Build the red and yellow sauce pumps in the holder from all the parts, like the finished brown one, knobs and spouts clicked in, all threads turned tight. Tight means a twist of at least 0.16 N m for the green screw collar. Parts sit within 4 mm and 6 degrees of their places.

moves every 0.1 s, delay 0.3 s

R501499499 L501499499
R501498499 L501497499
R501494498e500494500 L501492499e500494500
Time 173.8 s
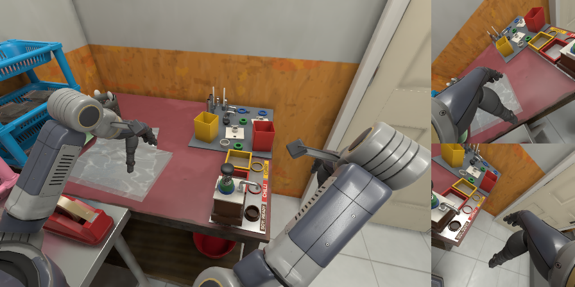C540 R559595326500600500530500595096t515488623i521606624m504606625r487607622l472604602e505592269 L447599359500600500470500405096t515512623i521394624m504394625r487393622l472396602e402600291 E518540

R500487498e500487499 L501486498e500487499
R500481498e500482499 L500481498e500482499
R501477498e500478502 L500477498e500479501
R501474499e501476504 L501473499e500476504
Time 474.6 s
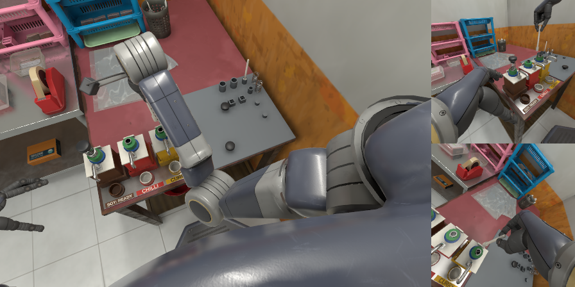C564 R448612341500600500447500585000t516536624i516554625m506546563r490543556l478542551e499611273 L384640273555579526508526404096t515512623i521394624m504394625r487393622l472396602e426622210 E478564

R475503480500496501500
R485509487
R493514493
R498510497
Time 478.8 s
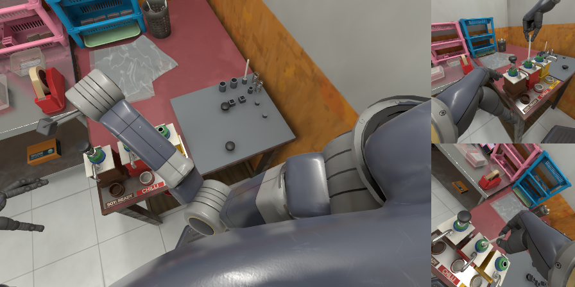C564 R429621327499600501439499579000t516536624i516554625m506546563r490543556l478542551e499611267 L384640273555579526508526404096t515512623i521394624m504394625r487393622l472396602e426622211 E478564

R501527499e512508497
R501527500e511507498
R502525499
R502517499
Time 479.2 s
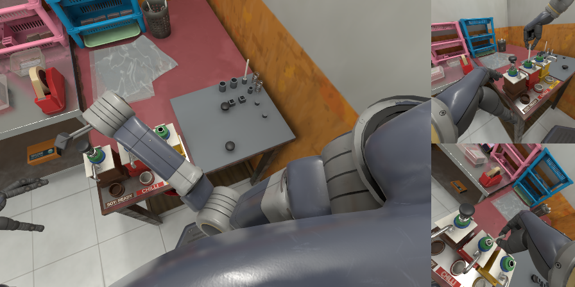C564 R429631326498600503440496580000t516536624i516554625m506546563r490543556l478542551e504615265 L384640273555579526508526404096t515512623i521394624m504394625r487393622l472396602e426622211 E478564

R501507500
R501502500
hold
hold
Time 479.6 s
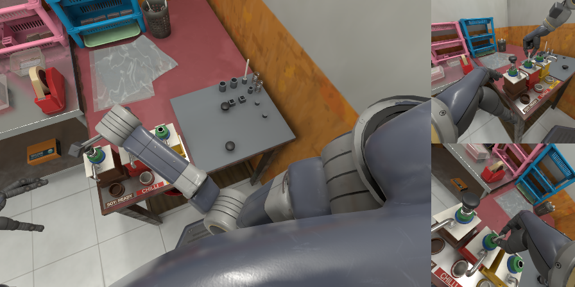C564 R429640326498600503440497580000t516536624i516554625m506546563r490543556l478542551e508617264 L384640273555579526508526404096t515512623i521394624m504394625r487393622l472396602e426622211 E478564

Rt501508498i501493498
R502498499t500503499i500498499
Rt500499500i500501500
R501496499t500498500i500502500
R501488499t500497500i500503500
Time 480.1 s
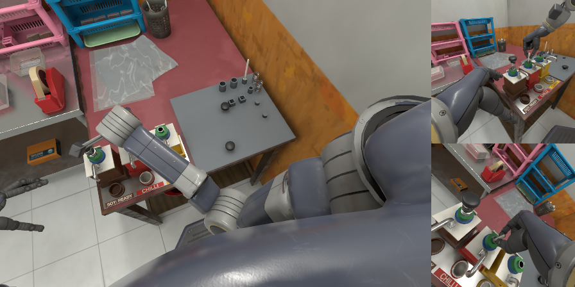C564 R429640326498600503440496580000t516536624i516555626m506546563r490543556l478542551e509618264 L384640273555579526508526404096t515512623i521394624m504394625r487393622l472396602e426622211 E478564

R502479500t500496500i499504500
R504473502t500489500i499513500m500498504r500498504l500498504
R507473505t500491500m500497505r500499504l500499503
R514481512500502500500m500499505r500498507l501498506
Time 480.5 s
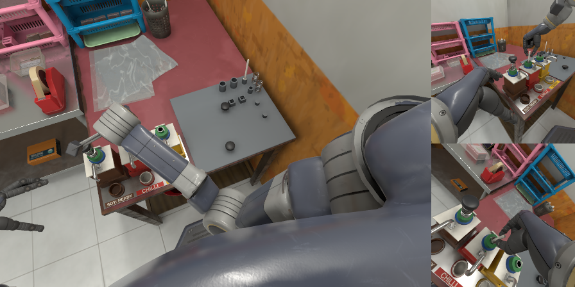C564 R429637326497600503440496580003t516533624i516557625m506546563r490543556l478542551e508617264 L384640273555579526508526404096t515512623i521394624m504394625r487393622l472396602e426622211 E478564

R522491519500503500500m500500503l500500503
R531499526500504500500m500500502r500500504l500500503
R537503532500505500500m500500502r500500502l500500502
R540505534500506500500m500500502r500500502e506503508
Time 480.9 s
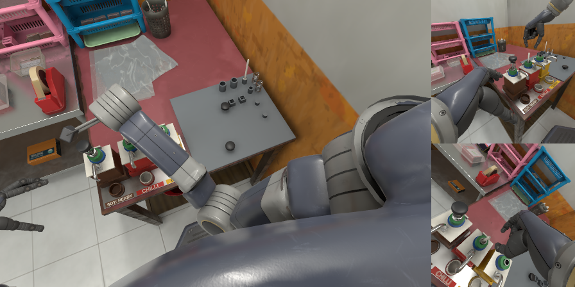C564 R434627330497600503441496581017t516524624i515569625m506543568r490541561l478540556e505615266 L384640274555579526508526404096t515512623i521394624m504394625r487393622l472396602e426622211 E478564

R540505535500506500500m500500502
R540505535500506500500m500500502r500500502l501500501
R541505536500506499500m500500502
R541505535500505499500m500500502
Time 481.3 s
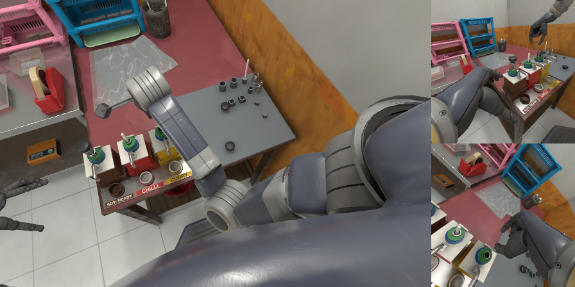C564 R450629344498600502448497585018t515524624i515570626m506543570r490541565l478540558e508617269 L384640273555579526508526404096t515512623i521394624m504394625r487393622l472396602e426622210 E478564

R541505535499505500500m500500502l500499501
R541505535500506500500m500500502
R540504536500506500500e498495516
R540505535500506500500e497493519
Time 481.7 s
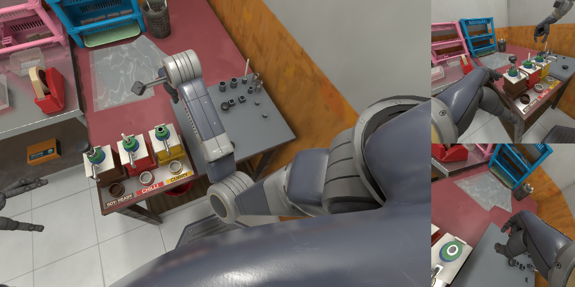C564 R470632363499600501456498590017t515524624i515570626m507543572r490541566l479539559e510617277 L384640273555579526508526404096t515512623i521394624m504394625r487393622l472396602e426622210 E478564

R541505535500506500500e499493521
R541505535500506500500e500493523
R540505535500506500500e501491525
R540505535501506500500e503490527
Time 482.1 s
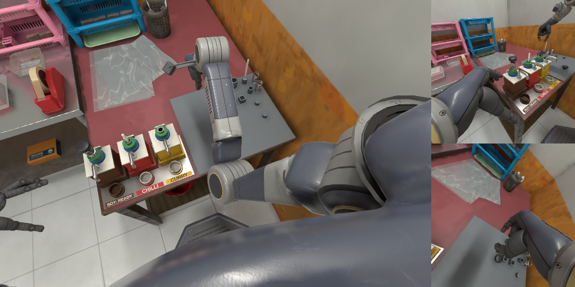C564 R485634377499600501463499593017t515524624i515570626m507543574r490541566l479539560e510616283 L384640273555579526508526404096t515512623i521394624m504394625r487393622l472396602e426622210 E478564

R541504535501506500500e505489528
R541504535500506500500e507487530
R541505535500506500500e509485532
R540505536501506499500
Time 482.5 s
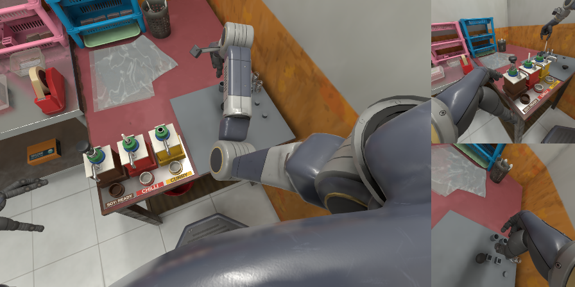C564 R505637395499600501473499596017t515524624i515570626m507543574r490541566l479539560e511610297 L384640273555579526508526404096t515512623i521394624m504394625r487393622l472396602e425622210 E478564

R540505535501506499500
R537505532500505500500
R532507527500504500500
R523511519501503500500
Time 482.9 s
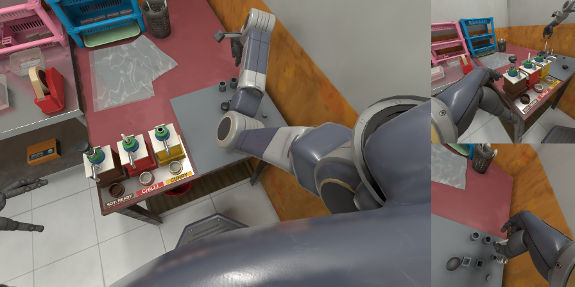C564 R520639409500600500481500598017t515524624i515570626m507543574r490541566l479539560e514605308 L384640273555579526508526404096t515512623i521394624m504394625r487393622l472396602e425622210 E478564

R513513511501502500500
R506509504
R502503501
hold
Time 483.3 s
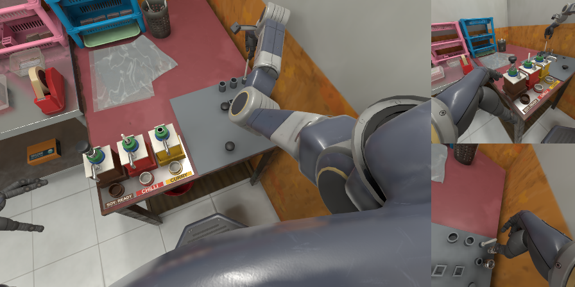C564 R532643420499600500486500599017t515524624i515570626m507543574r490541566l479539560e522598319 L384640273555579526508526404096t515512623i521394624m504394625r487393622l472396602e425622210 E478564

hold
R500500499500501500500
hold
hold
R501499498
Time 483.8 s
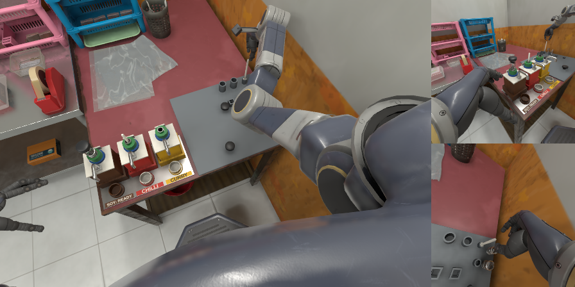C564 R533645421500600500487500599017t515524624i515570626m507543574r490541566l479539560e524598320 L384640273555579526508526404096t515512623i521394624m504394625r487393622l472396602e425622210 E478564

hold
hold
hold
hold
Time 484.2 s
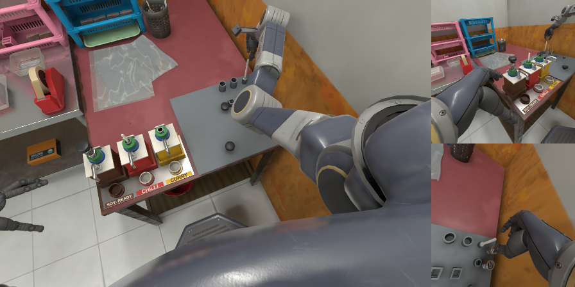C564 R533645421500600500487500599017t515524624i515570626m507543574r490541566l479539560e523598320 L384640273555579526508526404096t515512623i521394624m504394625r487393622l472396602e425622210 E478564

R499509499t500504500i500495500
R498518499500499500500
R499521499t500504500i500495500
R501518499t499504500i500494500
R501512499i500495500
R501505499t499503500i500494500
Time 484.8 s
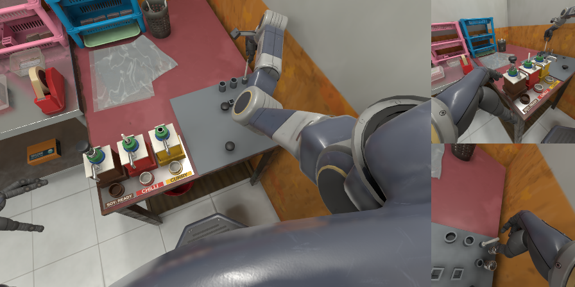C564 R533650421500600500486500599012t516527624i515566626m507543574r490541566l479539560e525599320 L384640273555579526508526404096t515512623i521394624m504394625r487393622l472396602e425622210 E478564

Rt500504500i501494500
Ri501494500
Rt500504500i501494500
Rt500504500i501494499
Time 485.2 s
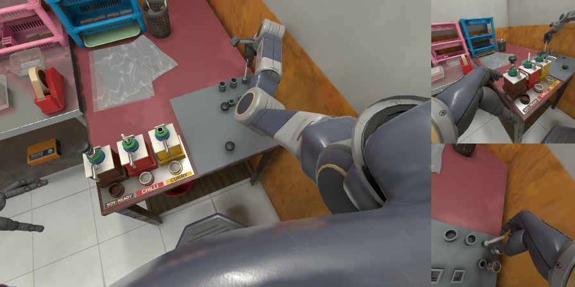C564 R533655421500600500486500599006t515530624i516560626m507543574r490541566l479539560e525600319 L384640273555579526508526404096t515512623i521394624m504394625r487393622l472396602e425622210 E478564

Rt500504500
Rt500502500
Rt501506498i501493498m500500499r500500498l500501498
Rt501511496i501488496m500500497r500500497l501500497
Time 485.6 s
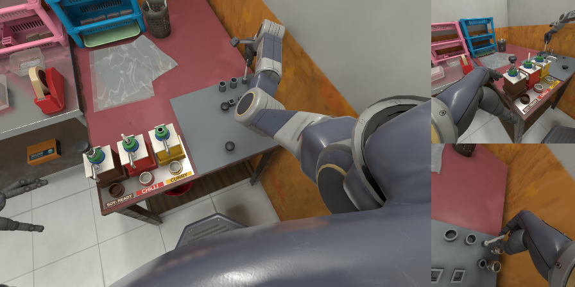C564 R533655421500600500486500599000t515534624i516554626m507543574r490541566l479539560e526600319 L384640273555579526508526404096t515512623i521394624m504394625r487393622l472396602e425622210 E478564

Ri502488495l501501497
R500499499t501512496i502487495m500500497r500500497l501501497
R500495499t501509498i501492497m500500497r500500497
R501491499t501506499i500495499m500500497l500500498
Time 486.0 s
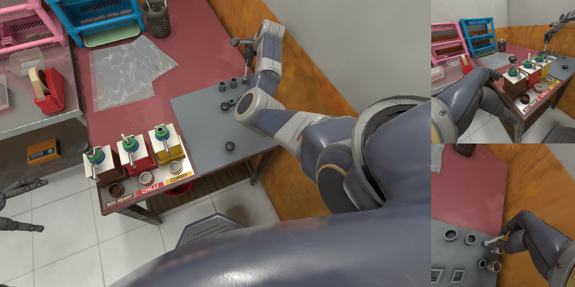C564 R533655421500600500486500599000t515534624i516553626m507543573r490541565l479539558e526600319 L384640273555579526508526404096t515512623i521394624m504394625r487393622l472396602e425622210 E478564

R501487499m500500497r500500497l500500498
R500483499i501494498m500501498r500501498
R500481499i501493498
R500480498e493495502
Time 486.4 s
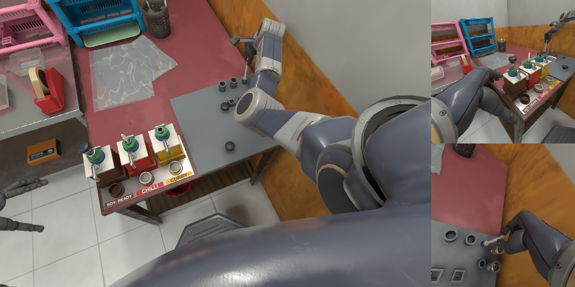C564 R533653421500600500486500599000t514535624i516553626m507543568r490540561l479540555e525599319 L384640273555579526508526404096t515512623i521394624m504394625r487393622l472396602e425622210 E478564

R495479493500499500500
R488478486500497500500
R480480477500496500500t502507498
R472484468500495500500t502508497i501493497m500500499r500501499
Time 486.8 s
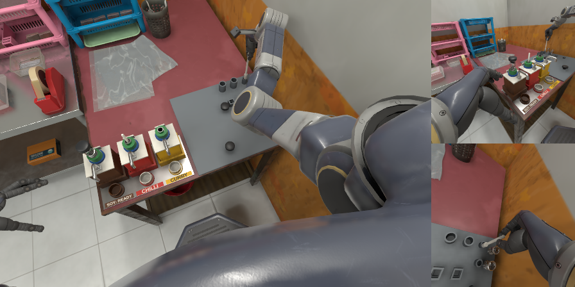C564 R533645421500600500487500599000t514534625i516553626m507544567r490541559l479540554e523598320 L384640273555579526508526404096t515512623i521394624m504394625r487393622l472396602e425622210 E478564

R467486463499494500500t502509497i501492497m500500498l500501499
R466486462499493500500t502510497i502490497r499501498
R466486462499493500500t502511497i502489496m500501498r499501498l500501498
R465486462499493500500t502512496i502488495m500501498r500501498e487510474
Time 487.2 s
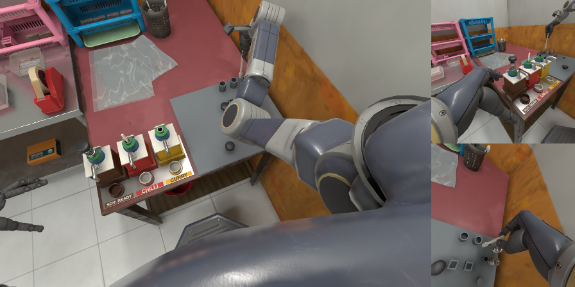C564 R524637411500600501481499598000t515534624i516552626m507544567r490542559l479540554e516603312 L384639273555579526508526404096t515512623i521394624m504394625r487393622l472396602e425622210 E478564

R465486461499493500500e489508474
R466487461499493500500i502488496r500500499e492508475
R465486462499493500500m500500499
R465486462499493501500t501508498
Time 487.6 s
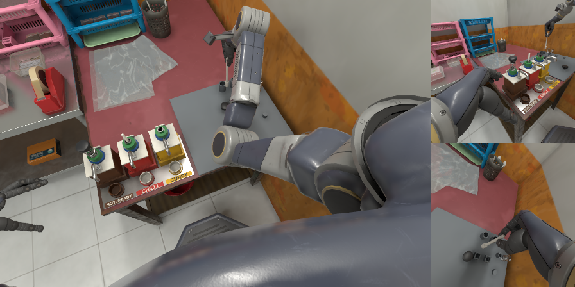C564 R508630395501600501471500596000t515535624i517552626m507545564r490543557l478541552e510609300 L384639273555579526508526404096t515512623i521394624m504394625r487393622l472396602e425622210 E478564

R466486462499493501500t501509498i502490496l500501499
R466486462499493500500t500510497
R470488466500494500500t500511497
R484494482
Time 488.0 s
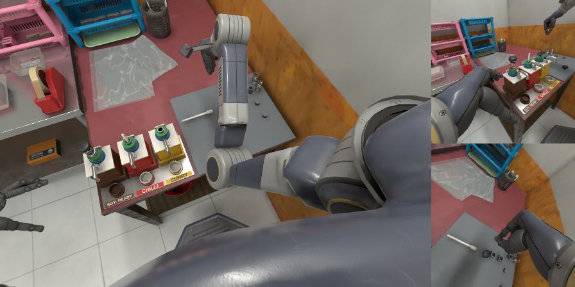C564 R490623376500600501460500591000t516538623i517548625m507545563r490543556l478541551e508613287 L384640273555579526508526404096t515512623i521394624m504394625r487393622l472396602e425622210 E478564

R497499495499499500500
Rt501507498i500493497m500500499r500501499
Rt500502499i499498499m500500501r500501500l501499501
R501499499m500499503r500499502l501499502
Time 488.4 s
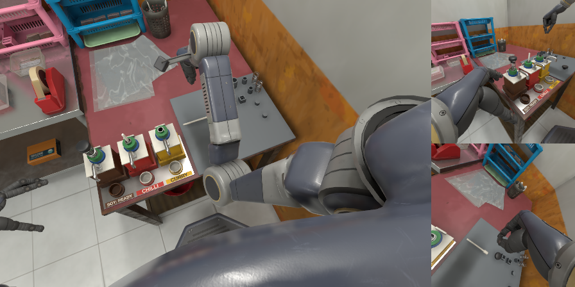C564 R480620365500600501454499589000t515539624i518549625m507545563r490543556l478542551e508615283 L384640273555579526508526404096t515512623i521394624m504394625r487393622l472396602e426622211 E478564

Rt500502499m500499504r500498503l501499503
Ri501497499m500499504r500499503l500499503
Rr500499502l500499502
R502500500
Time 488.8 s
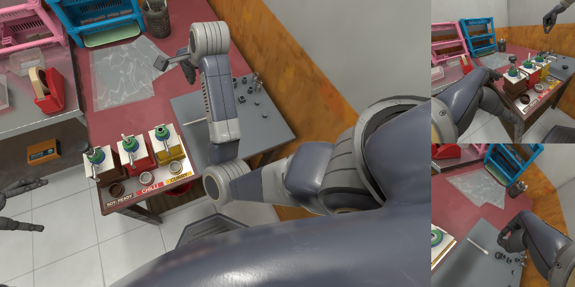C564 R480620364501600500453500588000t515538624i517550625m507545563r490543557l478541551e507614282 L384640273555579526508526404096t515512623i521394624m504394625r487393622l472396602e425622210 E478564

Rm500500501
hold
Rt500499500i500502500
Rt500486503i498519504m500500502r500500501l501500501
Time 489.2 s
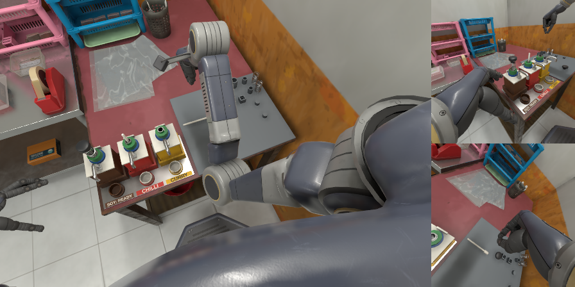C564 R480620365501600500453500588000t515538624i517550625m507544567r490541560l478540554e507614283 L384640273555579526508526404096t515512623i521394624m504394625r487393622l472396602e426622210 E478564

Rt500472503i498537503m500500504r500500502l501500502
Rt500456500i498548499m500500505r500501503l501499502
Rt501464498m500500505r500500503l500499504
Ri500522495l500499504
Rt500489497r500500502l500500502
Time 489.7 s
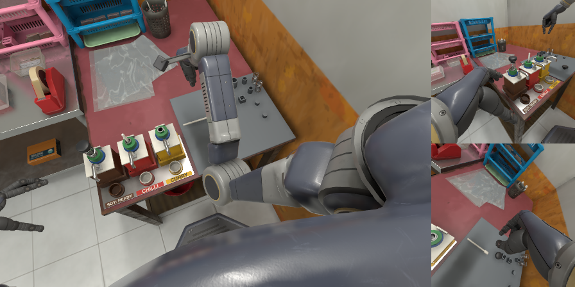C564 R480620365501600500453500588014t515526626i516567628m507544570r490541561l479540555e507614283 L384640273555579526508526404096t515512623i521394624m504394625r487393622l472396602e426622210 E478564

Rr500500502l500500501
hold
Rr500499501
R501501499t500510502i500495501r500499501
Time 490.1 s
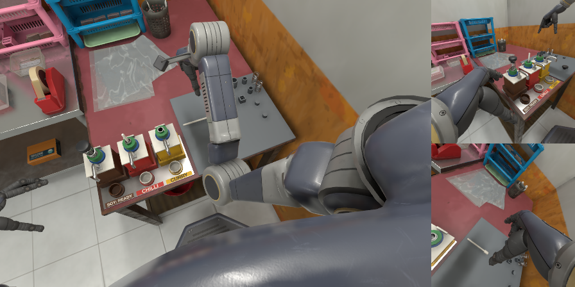C564 R480620365501600500453500588067t516491624i515602625m507544574r490541564l479539559e507614283 L384640273555579526508526404096t515512623i521394624m504394625r487393622l472396602e425622210 E478564

R500508499500501501500t500516501i500488501
R499518499t500516498
R497527499500502502500t500511494
R495535500499503502500t500511487i500494490
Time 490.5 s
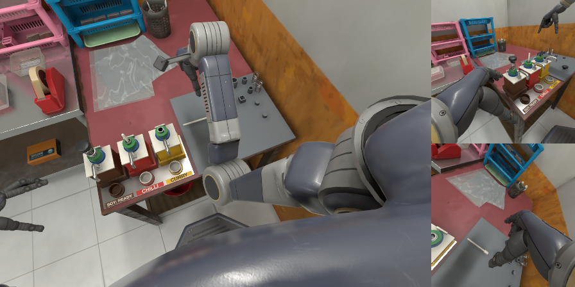C564 R480620364501600500453500588068t515489623i515601625m507544574r490541566l478539559e507614282 L384640273555579526508526404096t515512623i521394624m504394625r487393622l472396602e425622210 E478564

R495542500499503502500t501510485i500491486
R494545499499504503500t501512488i501489483
R493547499499504504500t501512493i501490489
R494547499499504504500t501510498i501490495
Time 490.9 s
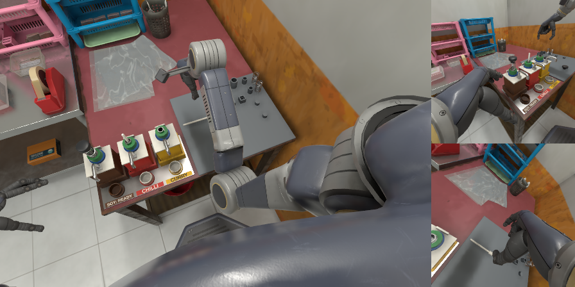C564 R478632365499600499456500590042t515508618i515588625m507544574r490540566l478539559e512618278 L384640273555579526508526404096t515512623i521394624m504394625r487393622l472396602e425622210 E478564

R494547499500503503500t501510499i501490499
R494546499500503503500t500501500i500499499e505502493
R494543499499503503500t499499499i500499499m500500498r500500499l500500499
R495538499500503503500t500499500i501496500m499500500r499500500l501500500
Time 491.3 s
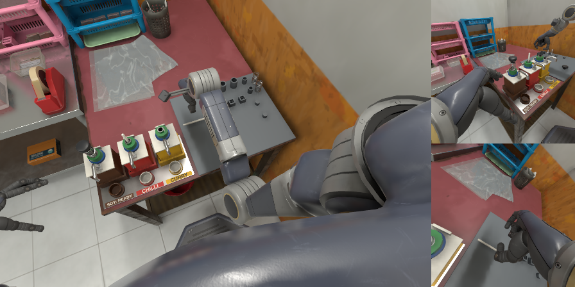C564 R474655364493600497462500592019t517524607i517573608m507544574r490540566l478539559e520622273 L384640273555579526508526404096t515512623i521394624m504394625r487393622l472396602e425622210 E478564

R497529500500503502500i500496501r499500500
R499520500t501503500i501496500m500500501r500500501
R500510499t500501500
R501503499t500503499i500497499m500500498r500500499l500500499
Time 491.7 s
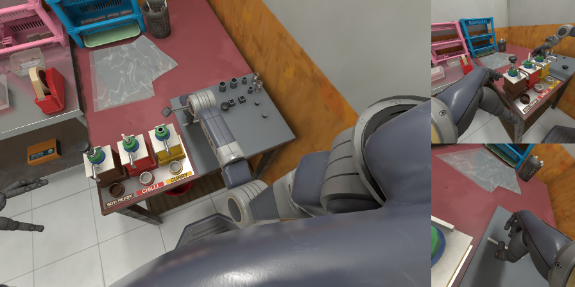C564 R471672364489599496465500594017t517525606i517570607m506544573r490540566l478539559e521623272 L384640273555579526508526404096t515512623i521394624m504394625r487393622l472396602e426622210 E478564

Rt500499500i500499500m499500500r500500499l500500501
Rt500502499i500497499m500500499l500500499
Rt500501501i500500501m500500501r500500501l500500501
Rt500501500i500498500r500501500l500501500
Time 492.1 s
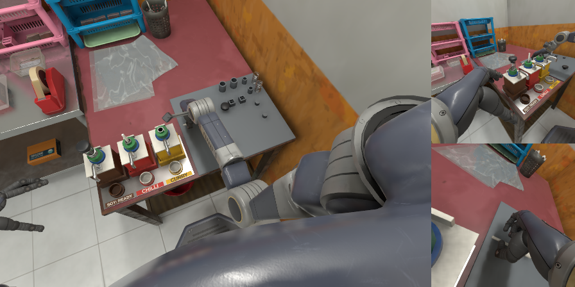C564 R470678364489599496467500594011t517528606i518565607m506544573r490540566l479539559e521622272 L384640273555579526508526404096t515512623i521394624m504394625r487393622l472396602e426622210 E478564

Rt500499501i500501501r500500501l500500501
Rt501500500
R501502499
R501509498500500501500t500501500
R502517498
R502519499
R501516499
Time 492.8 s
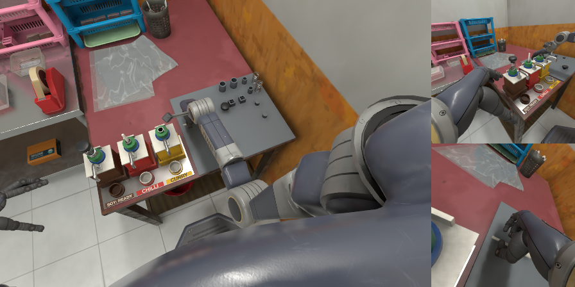C564 R470679364489599496467500594010t518529606i518565608m506543574r490540566l478539560e521622272 L384640273555579526508526404096t515512623i521394624m504394625r487393622l472396602e425622210 E478564

R500510499
R501504499
R502503499
hold
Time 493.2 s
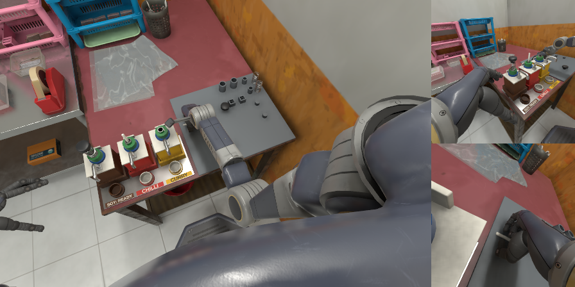C564 R470686364488599496467500594010t517529606i518565608m506544574r490540566l478539560e521623273 L384640273555579526508526404096t515512623i521394624m504394625r487393622l472396602e425622210 E478564

hold
Rt500504500i500495500
R502502499
hold
R501503499t500503501i500496501
